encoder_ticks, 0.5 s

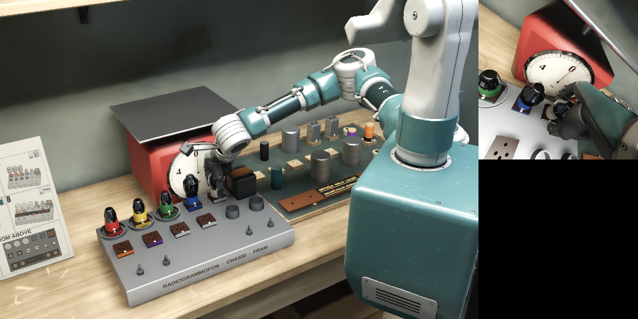R joints 98 51 -113 105 52 -78 104, 579 -247 92, 0 0 -100, 76 -65 0, 48, tips 15 15 124, 24 78 126, 6 79 125, -10 40 65, -22 39 60. Torso joints 725. Base. Camera -49 640 779, 46 -74 -49, -86 -52 -3
3161,2630,757,3244,2639,1165,3229,48,15,15,124,24,78,126,6,79,125,-10,40,65,-22,39,60,725,0,0,2048

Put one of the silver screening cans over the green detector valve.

3201,2664,780,3275,2667,1128,3198,55,15,10,124,24,84,126,6,84,125,-10,39,65,-21,39,60,725,0,0,2048
